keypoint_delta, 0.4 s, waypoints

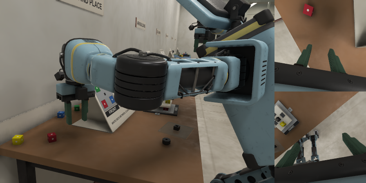R 378 21 1191, 0 100 0, 65 0 76, 110. L -188 254 606, 0 100 0, 73 0 68, 43. Base. Camera 352, 1 24 97, 100 -5 0

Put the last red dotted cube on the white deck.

R500500500 L417521519502500494494499504 B500500500
